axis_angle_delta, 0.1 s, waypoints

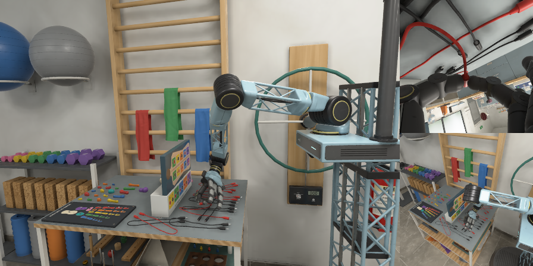R 660 46 869, 32 67 -67, -68 65 33, 4, tips 0 -16 158, 30 94 176, 0 12 161, -30 95 176. Camera 542 1211 1394, 10 -98 -15, -99 -10 -4

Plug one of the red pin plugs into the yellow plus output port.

position: 3.8 0.0 0.0; rotation: 0.00 0.22 -0.98 24.3; gripper: 0.0; thumb: 0.0 1.6 -1.1; index: 0.0 0.1 0.0; middle: 0.0 -2.6 -1.9; ring: 0.0 0.1 -0.1
